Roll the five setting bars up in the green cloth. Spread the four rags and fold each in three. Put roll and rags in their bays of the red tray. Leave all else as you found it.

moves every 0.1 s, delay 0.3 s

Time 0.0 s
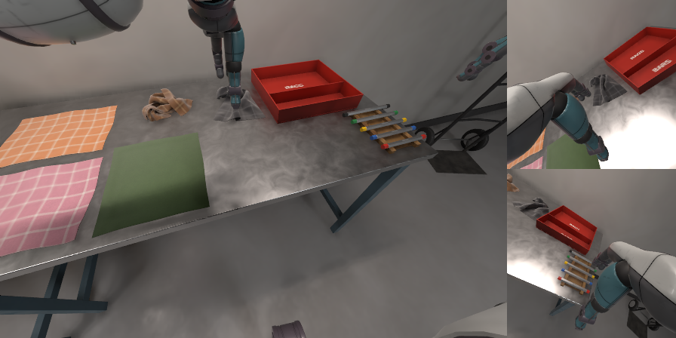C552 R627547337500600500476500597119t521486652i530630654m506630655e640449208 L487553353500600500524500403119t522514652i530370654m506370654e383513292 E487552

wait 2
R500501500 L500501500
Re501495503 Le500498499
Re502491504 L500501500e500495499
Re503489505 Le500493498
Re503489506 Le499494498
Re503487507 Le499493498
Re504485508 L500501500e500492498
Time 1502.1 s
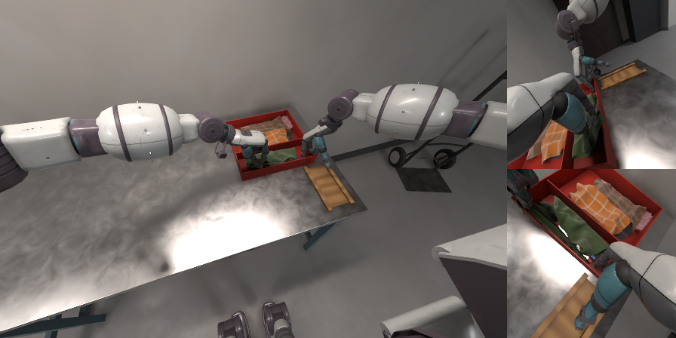C554 R565653370513585448452551571083t521486652i522626654m509554593e650558304 L506641361522597499411520459000t521451652i525432654m509444579e377561296 E486554

R492500498
R491500498
R491501497i500504499
R492500497i500505498
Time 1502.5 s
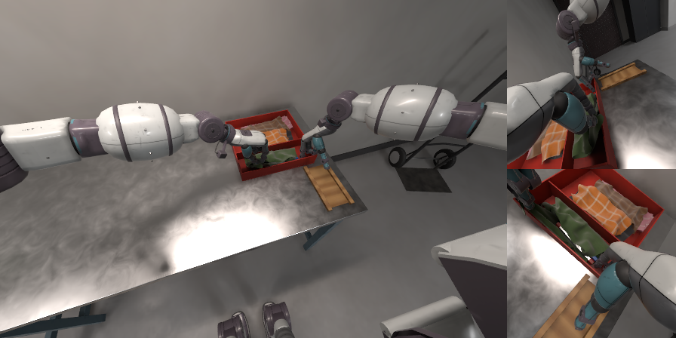C554 R563653369513585448451551571083t521486652i522626654m509554593e649558305 L506641361522597499411520459000t521451652i525432654m509444579e377561296 E486554

R493500498i500505498
R493500498i500504499
R494500499
hold
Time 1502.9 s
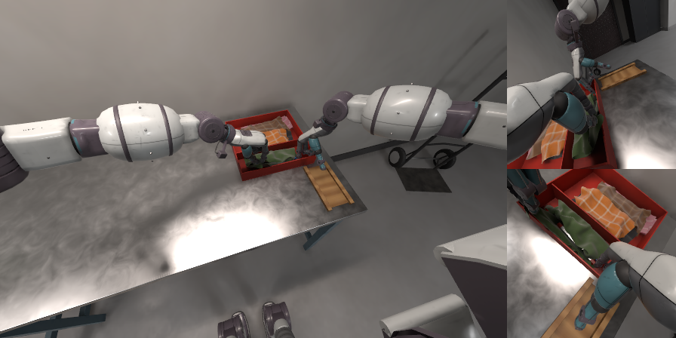C554 R560653368513585448451551571084t521487652i521628653m509554593e648558306 L506641361522597499411520459000t521451652i525432654m509444579e377561296 E486554

R500499500i501500500
R504497501
R505495502
R505494502i500501500
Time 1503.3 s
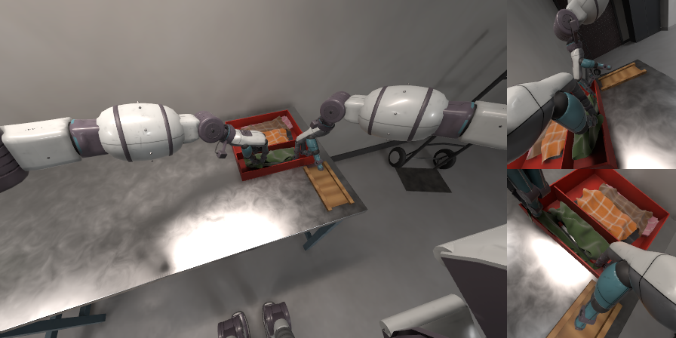C554 R557654368513585448452551571085t521487652i521630652m509554593e647559307 L506641361522597499411520459000t521451652i525432654m509444579e377561296 E486554

R502493503
R500491505499500499500
R496487508
R494484511498500499500
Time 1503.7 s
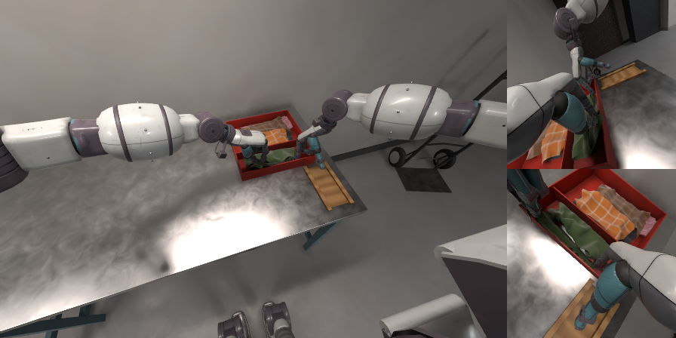C554 R559652368513585448451551571085t521486652i522628653m509554593e648558306 L506641361522597499411520459000t521451652i525432654m509444579e377561296 E486554

R493482514498500498500
R492481515498500498500
R492481515498499498500
R492481515498499498500
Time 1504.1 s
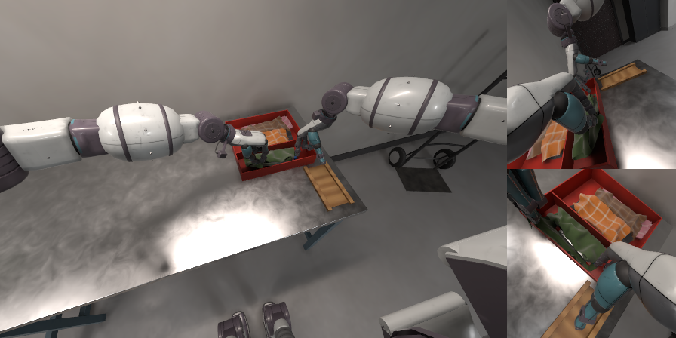C554 R558647371514584447452552570085t521486652i522629653m509554593e646558308 L506641361522597499411520459000t521451652i525432654m509444579e377561296 E486554

R492483515498499498500e487494515
R493485514498500498500
R495487511
R496491507499500499500
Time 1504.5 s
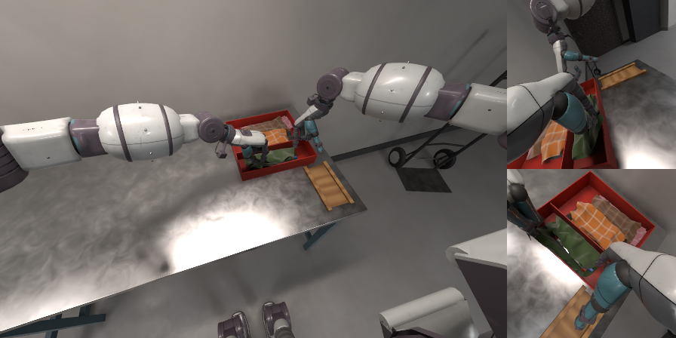C554 R555639377516582445453555569085t521486652i522629653m509554593e642557314 L506641361522597499411520459000t521451652i525432654m509444579e377561296 E486554

hold
R500499501
R500500500
hold
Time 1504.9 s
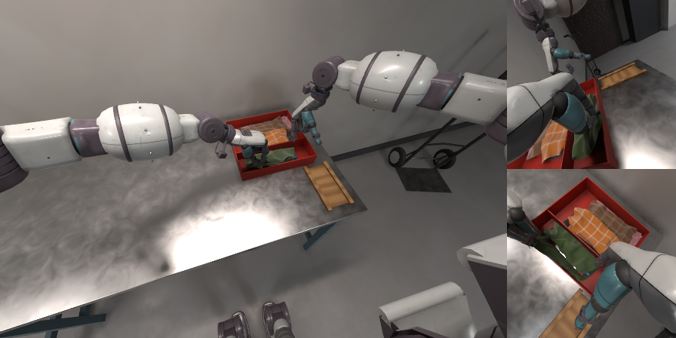C554 R552633382518580443454558567085t521486652i522629653m509554593e638555318 L506641361522597499411520459000t521451652i525432654m509444579e378561296 E486555

hold
R502504498
R504508496501500501500
R507512494
R509513493502500501500
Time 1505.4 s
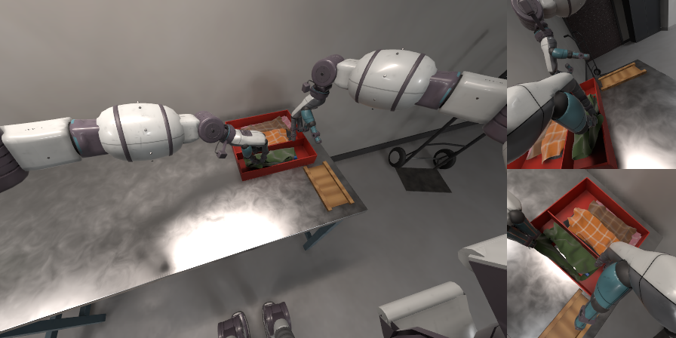C554 R552633382518580443454558567085t521486652i522629653m509554593e637555319 L506641361522597499411520459000t521451652i525432654m509444579e377561296 E486554

R510516492502500501500
R510518491502500502500
R511519491
R511518491502501502500
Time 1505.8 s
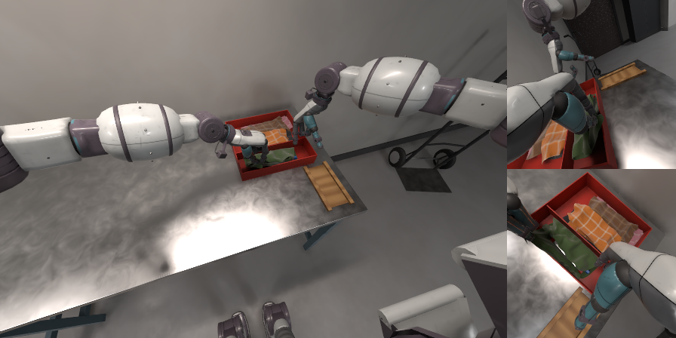C554 R555638380517582445453556568085t521486652i522629653m509554593e640556316 L506641361522597499411520459000t521451652i525432654m509444579e377561296 E486554

R510518491
R511517492502500502500
R509516493
R507513494501501501500
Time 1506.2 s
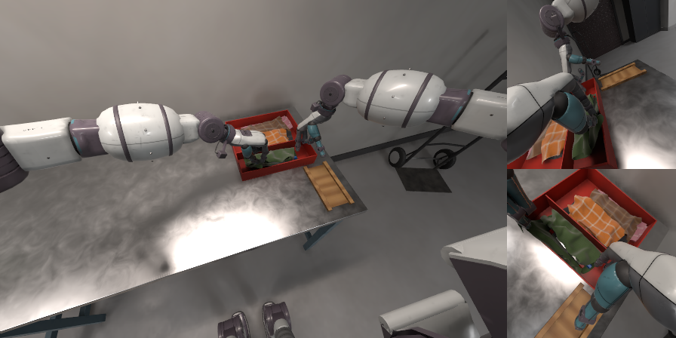C554 R560646376515583447452553570085t521486652i522629653m509554593e644558311 L506641361522597499411520459000t521451652i525432654m509444579e377561296 E486554

R505509495501501501500
R504506497
R501503498e501497500
R498502499
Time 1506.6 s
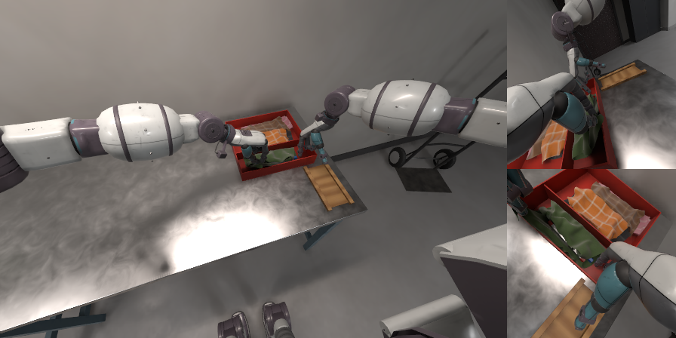C554 R563652374513584448452552571085t521486652i522629653m509554593e647559307 L506641361522597499411520459000t521451652i525432654m509444579e377561296 E486554

R495500500
R494500499
R493500498
R492500497
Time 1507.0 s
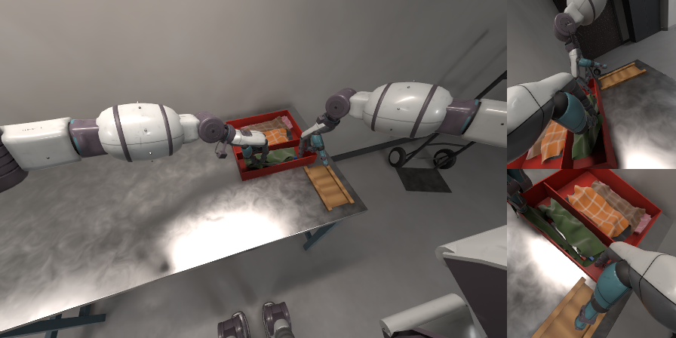C554 R563653373513585448452551571085t521486652i522629653m509554593e648558307 L506641361522597499411520459000t521451652i525432654m509444579e377561296 E486554

R491500497
R491500498
R492500498
R494500498
